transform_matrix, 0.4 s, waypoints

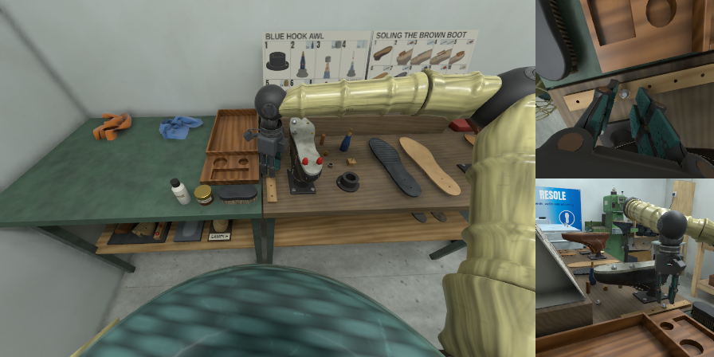R 571 59 57, 0 -1 -100, 94 -34 0, 29. Camera 128 10 502, 66 9 -75, 13 -99 0
matrix: 0.336 0.942 -0.002 0.571 0.942 -0.336 -0.006 0.059 -0.006 0.000 -1.000 0.057; gripper: 0.029

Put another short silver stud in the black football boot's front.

matrix: 0.344 0.939 -0.002 0.572 0.939 -0.344 -0.006 0.059 -0.006 0.000 -1.000 0.032
